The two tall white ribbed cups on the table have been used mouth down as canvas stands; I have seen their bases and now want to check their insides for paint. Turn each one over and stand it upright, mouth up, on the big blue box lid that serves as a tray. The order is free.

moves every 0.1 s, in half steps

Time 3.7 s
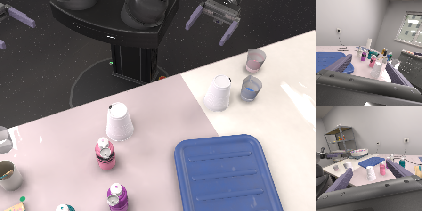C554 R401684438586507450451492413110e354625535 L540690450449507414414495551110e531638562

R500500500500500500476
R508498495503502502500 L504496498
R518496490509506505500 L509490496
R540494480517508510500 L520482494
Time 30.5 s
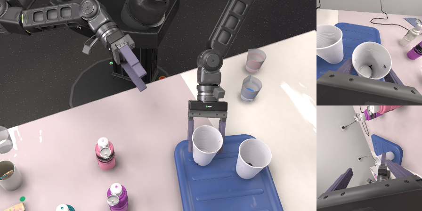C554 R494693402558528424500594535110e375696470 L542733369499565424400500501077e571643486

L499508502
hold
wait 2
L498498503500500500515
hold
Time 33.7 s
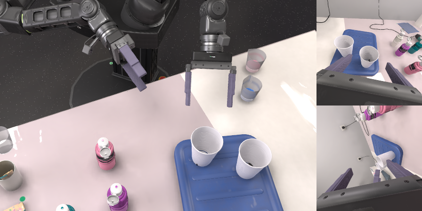C554 R494693402558528424500594535110e375696470 L542705392499565424400500501110e544613513

done
